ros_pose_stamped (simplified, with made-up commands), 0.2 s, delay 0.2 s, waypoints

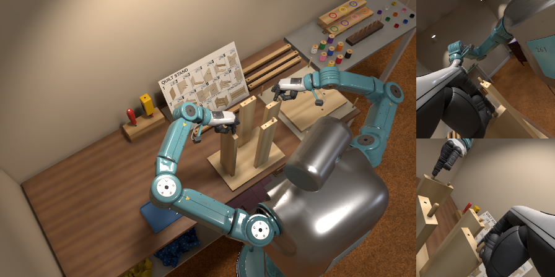R 430 -171 1186, 21 29 -93, 74 58 35, 0, tips 21 44 80, 17 52 126, 6 43 75. L 404 66 1199, -19 -30 -94, 28 90 -34, 0, tips 21 -44 81, 17 -48 125, 6 -43 74. Base. Camera -164 540 2397, 43 -27 -86, -57 -82 -2
right_pose: {position: {x: 0.4299, y: -0.1710, z: 1.1864}, orientation: {x: 0.421, y: 0.889, z: 0.178, w: 0.035}}
right_gripper: {position: 0.0000}
right_thumb: {thumb_x: 0.0209, thumb_y: 0.0438, thumb_z: 0.0803}
right_index: {index_x: 0.0165, index_y: 0.0517, index_z: 0.1257}
right_middle: {middle_x: 0.0062, middle_y: 0.0434, middle_z: 0.0747}
left_pose: {position: {x: 0.4038, y: 0.0658, z: 1.1987}, orientation: {x: -0.158, y: -0.971, z: 0.164, w: 0.069}}
left_gripper: {position: 0.0000}
left_thumb: {thumb_x: 0.0208, thumb_y: -0.0441, thumb_z: 0.0805}
left_index: {index_x: 0.0172, index_y: -0.0478, index_z: 0.1245}
left_middle: {middle_x: 0.0057, middle_y: -0.0434, middle_z: 0.0740}
base: {forward: 0.0000, left: 0.0000, turn_left: 0.000}

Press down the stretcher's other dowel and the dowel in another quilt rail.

right_pose: {position: {x: 0.4292, y: -0.1720, z: 1.1890}, orientation: {x: 0.421, y: 0.890, z: 0.171, w: 0.030}}
right_thumb: {thumb_x: 0.0209, thumb_y: 0.0439, thumb_z: 0.0800}
right_index: {index_x: 0.0185, index_y: 0.0390, index_z: 0.1211}
right_middle: {middle_x: 0.0061, middle_y: 0.0436, middle_z: 0.0747}
left_pose: {position: {x: 0.4039, y: 0.0657, z: 1.2023}, orientation: {x: -0.158, y: -0.972, z: 0.157, w: 0.070}}
left_thumb: {thumb_x: 0.0215, thumb_y: -0.0436, thumb_z: 0.0798}
left_index: {index_x: 0.0171, index_y: -0.0474, index_z: 0.1247}
left_middle: {middle_x: 0.0057, middle_y: -0.0434, middle_z: 0.0739}
base: {forward: -0.0001, left: 0.0000, turn_left: 0.000}
